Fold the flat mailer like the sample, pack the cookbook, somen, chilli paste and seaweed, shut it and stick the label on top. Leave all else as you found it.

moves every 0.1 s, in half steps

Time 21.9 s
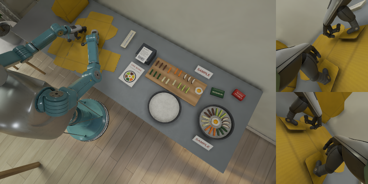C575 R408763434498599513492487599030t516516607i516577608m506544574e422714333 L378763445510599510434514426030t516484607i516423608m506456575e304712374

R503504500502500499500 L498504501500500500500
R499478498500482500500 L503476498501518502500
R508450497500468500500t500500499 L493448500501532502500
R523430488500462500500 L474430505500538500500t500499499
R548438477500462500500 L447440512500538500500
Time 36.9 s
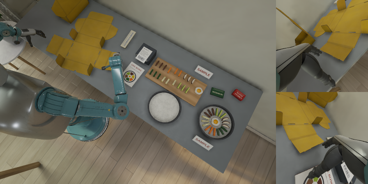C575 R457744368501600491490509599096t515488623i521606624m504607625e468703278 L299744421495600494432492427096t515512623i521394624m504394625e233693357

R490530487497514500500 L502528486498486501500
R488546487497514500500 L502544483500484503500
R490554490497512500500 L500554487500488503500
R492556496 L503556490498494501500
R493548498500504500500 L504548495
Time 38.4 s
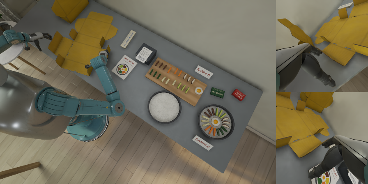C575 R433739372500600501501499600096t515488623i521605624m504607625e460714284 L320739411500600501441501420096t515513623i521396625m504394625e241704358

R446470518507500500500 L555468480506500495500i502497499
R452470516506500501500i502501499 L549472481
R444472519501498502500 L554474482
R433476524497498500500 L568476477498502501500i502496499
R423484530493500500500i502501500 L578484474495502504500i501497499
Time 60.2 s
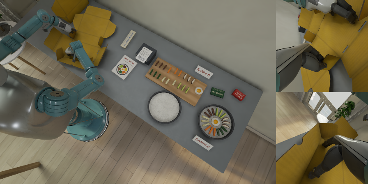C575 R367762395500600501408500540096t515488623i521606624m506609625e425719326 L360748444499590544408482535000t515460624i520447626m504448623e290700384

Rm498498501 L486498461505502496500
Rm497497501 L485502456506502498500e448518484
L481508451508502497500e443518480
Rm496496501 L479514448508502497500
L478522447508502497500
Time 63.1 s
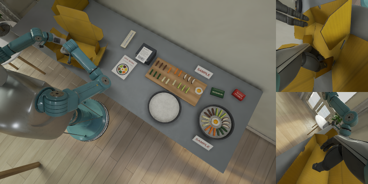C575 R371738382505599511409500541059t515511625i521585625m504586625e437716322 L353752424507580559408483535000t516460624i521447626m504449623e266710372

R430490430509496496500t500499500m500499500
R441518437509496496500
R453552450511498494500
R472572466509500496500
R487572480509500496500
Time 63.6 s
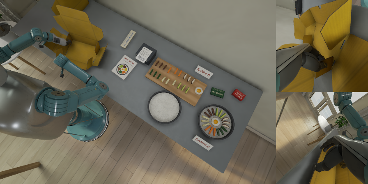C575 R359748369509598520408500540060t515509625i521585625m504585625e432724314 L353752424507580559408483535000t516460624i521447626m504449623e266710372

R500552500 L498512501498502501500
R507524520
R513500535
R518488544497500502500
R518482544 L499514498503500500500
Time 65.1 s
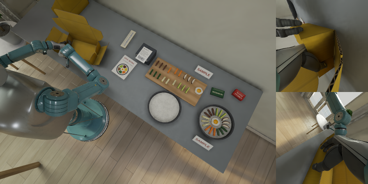C575 R365747385506598517408499539060t515509625i521585625m504583625e433719321 L353754424523550584408483535000t516460624i522447626m504449624e258716360

Rm499501500 L499508498514504495500
L499508498510502497500
hold
Rm500501500
hold
hold
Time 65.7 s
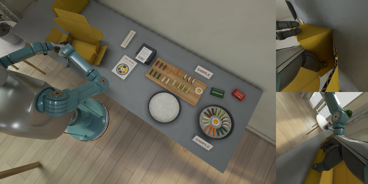C575 R365747385506599516408499539060t515509625i521585625m504584625e433719321 L353754424524545586408483535000t516460624i522447626m504449624e258717358

R497482480496502501500m500502501
R500462463494500502500
R529444476495498504500m500501500
R565434504498498504500m500499500
R586430518500496503500m500499499
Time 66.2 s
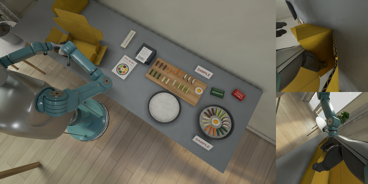C575 R374735381503599514408498538061t515509625i521584625m504585626e439716321 L353754424524546586408483535000t516460624i522447626m504449624e258717358

R590434518500496503500
R597446513502498503500
R603462508502498503500e553474471
R610478501504498502500e552480459
R612492497503500500500
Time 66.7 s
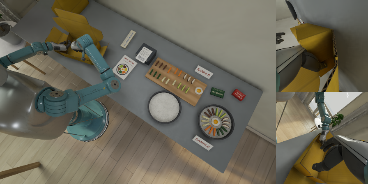C575 R400724383501599516407495536060t515509625i521584625m504585625e454708316 L353754424524546586408483535000t516460624i522447626m504449624e257717358

R613500491503502500500
R613502491503500500500
R613502491504500499500
R613500491504500499500
R613500491504500499500
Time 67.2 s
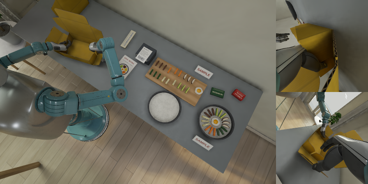C575 R430724381500598520407493536060t515509625i521584625m504585625e465702302 L353754424524546586408483535000t516460624i522447626m504449624e257717358

R611500492503500500500
R598502492503502500500
R581502492503502500500
R548500497
R517500500
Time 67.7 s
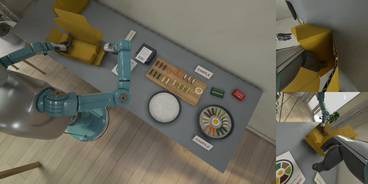C575 R450724380499597522407491536060t515509625i521584625m504585625e469698296 L353754424524546586408483535000t516460624i522447626m504449624e257717358

hold
hold
hold
R501536522501496502500
R500570540502494503500
R489580538501494504500
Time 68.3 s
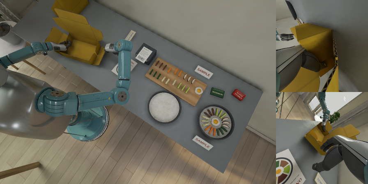C575 R450731384497597523407489534060t515509625i521584625m504585625e467700300 L353754424524546586408483535000t516460624i522447626m504449624e257717358

R475564523502498503500
R457530519506500501500
R441498521509502498500
R432484526509502498500
R432482526509502498500m500501501 Lt501474488i497523488m500503499
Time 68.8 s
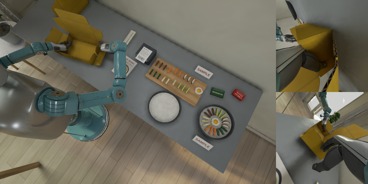C575 R438737390496596528407487533060t515509625i521584625m504584625e462706303 L353754424524546586408483535000t516460624i522447626m504449624e257717358

R436486525512502499500
R440490520513502498500
R443494517513502498500
R440496520515502496500
R426512525520502497500
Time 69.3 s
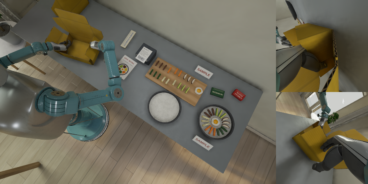C575 R422734396499592539407485533060t515509625i521584625m504584626e458710305 L353754424524546586408483535000t516460624i522448626m504449624e257717358

R414530529525504497500
R432538526526504498500i501501500
R459536523524504502500
R477536519522504503500
R481536519521504502500i501503500
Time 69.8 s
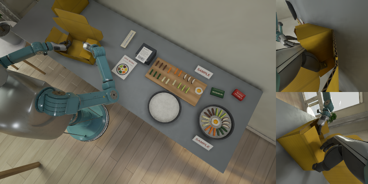C575 R408741403500581558408477533060t515509625i521583625m504585626e449719302 L353754424524546586408483535000t516460624i522448626m504449624e257717358

R486532515516504495500
R493530510511504484500
R496526508509502478500i500501500
R496524508511502477500
R496530505512504476500
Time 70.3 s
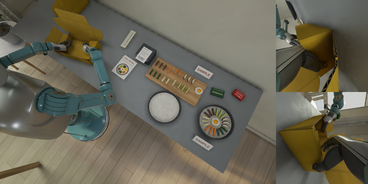C575 R405748406511573567407485532061t515509625i521586625m504585626e444723301 L353754424524546586408483535000t516460624i522448626m504449624e257717358

R498534501514504475500i500499500
R499524498508502484500
R499510498
hold
Rt500501500i501498501
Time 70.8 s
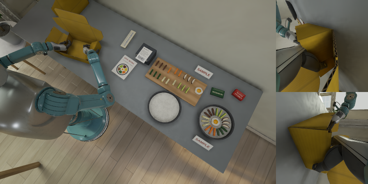C575 R405752406520567572406493533061t515509625i521586625m504585626e442725299 L353754424524546586408483535000t516460624i522448626m504449624e257717358

hold
R500506500t500499500i500499500m500494500
R503506500501500502500i500502500
R506508498502500503500
R508508497504502505500m500494500
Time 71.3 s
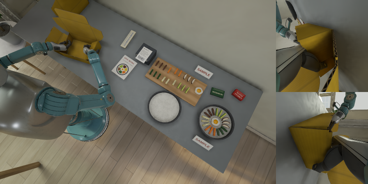C575 R406752406519567572406492533060t514508625i521586626m504579626e442725298 L353754424524546586408483535000t516460624i522448626m504449624e257717358

R506506498i500501500m500494500
R506504498502500503500i500502500m500494500
R507504500502500503500m500499500
R509504498502500503500t501515499i500492500m500495498
R507504500504500505500t501512499i500493499m500496498
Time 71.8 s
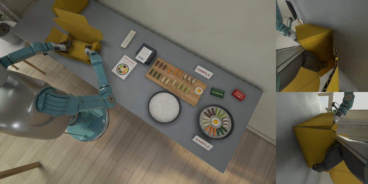C575 R407753405517566573406488533055t515511625i521586626m504574626e444725296 L353754424524546586408483535000t516460624i522448626m504449624e257717358

R506504498t501507500i500495500m500495499
R506504498502502503500t500504500i500493500m500492499
R509504498502502503500t500505500i500493500m501491499
R509504498502500503500t501507499i500493499
R510506497502500503500t501509498i500493499m500491498
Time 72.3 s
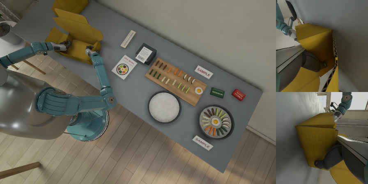C575 R408754405515565575407484533037t515521624i521577625m504569625e445724295 L353754424524546586408483535000t516460624i522448626m504449624e257717358

R509504498502502503500t501510498i500493499m500490498
R509504498502502503500t501509498i500494499m500490498
R509502498502500503500t501509499i500494500m500490498
R509502498502500503500t501508498i500494499m500490497
R509504498502500503500t501509499i500493499m500488497
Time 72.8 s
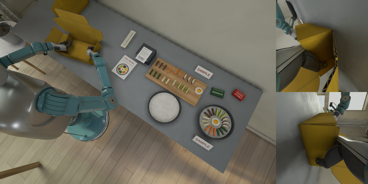C575 R410755404513563576408480533023t515530623i521569625m504565626e447723293 L353754424525546586408483535000t516460624i522448626m504449624e257717358

R509504498504500505500t502510498i500492498m501487496
R509506498t502511497m501486495
R510508500t502513496i500492498m501485494
R509512498t503514496i499492498
R507514500500500497500t503514496i499492498m500484494
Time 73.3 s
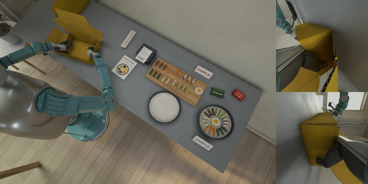C575 R410755404512563577408478533019t514531623i521566624m505564626e448722293 L353754424524546586408483535000t516461624i522448626m504449624e258718358

R506516501499500496500t503515496i499492498
R506518501499500496500t504516496i500491498m500484494
R506520501501498494500t504517495m500484493
R503522500500498493500t503518494i500490497m500486495
R503524500498498491500t504519493
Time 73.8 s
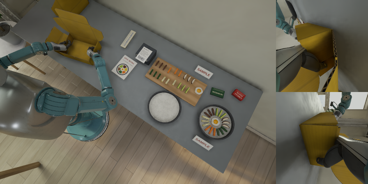C575 R411755404515564575408482534015t513533623i521563624m503562626e447723293 L353754424524546586408483535000t516461624i522448626m504449624e258718358

R501524502499498488500t504522492i499488496m501484494
R501524502
Rt505523491i500489496
R501522502503498498500
Rt506524490i500490496m502486494
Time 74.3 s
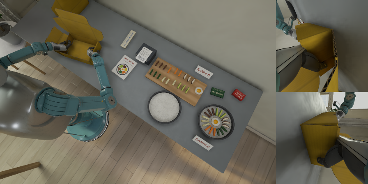C575 R411756404519566573407488535010t513534622i521559623m503559626e445724294 L353754424524546586408483535000t516461624i522448626m504449624e258717358

hold
Rt506525489i499489495m501485493
Rt506526489i499489495
hold
R500522503505496496500
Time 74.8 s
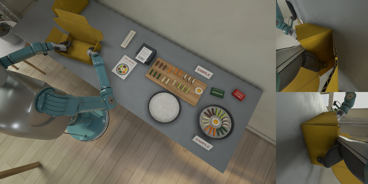C575 R411756404519566573407488535008t512535622i520558622m503558626e445724294 L353754423524546586408483535000t516461624i522448626m504449624e258718358

R497524502503496490500t505522491i500492497m501487494 Lt500474488
R497526502501496484500t505518493i501495498m501488495
R495526504499496486500t505515495i501497499m501490496
R495526504500498487500t504513496i500499500m501491496
R495526504503498490500t504512497m501493497
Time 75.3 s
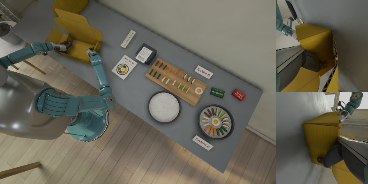C575 R411756404525566571406498534006t512535622i521557622m504556625e444725296 L353754423524546586408483535000t516461624i522448626m504449624e258717358

R495524504502498493500t504511497i500501500
R495524504t504510497
Rt504510497
Ri500501501
Rt504510498m500495498
hold
R497524502t503508498i500502500m500496498
